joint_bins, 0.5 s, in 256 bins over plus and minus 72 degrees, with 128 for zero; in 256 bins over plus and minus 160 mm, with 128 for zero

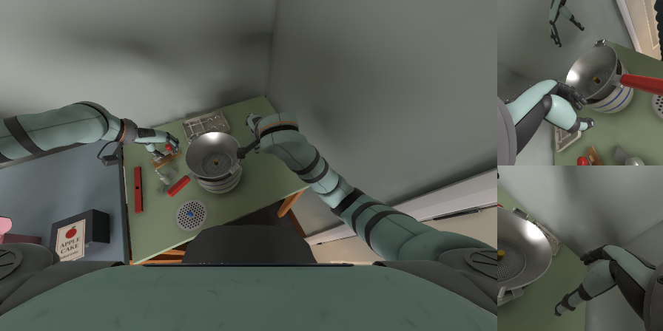R joints 36 12 -38 125 45 -123 81, 428 -11 234, 20 6 -98, 95 26 20, 81, tips 13 -10 103, 18 89 104, 3 90 105. L joints 47 89 -58 123 107 -44 -10, 389 258 201, 1 0 -100, -50 87 -1, 25, tips 12 -20 105, 20 -58 106, 5 -58 106. Torso joints 308. Base. Camera 94 2 640, 49 0 -87, 0 -100 0

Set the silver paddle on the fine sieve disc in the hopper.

128 128 128 128 128 128 128 255 128 128 128 128 128 128 128 128 128 105 130 130 110 151 139 77 81 128 128 128 128 128 128 128 128 128 128 128 128 128
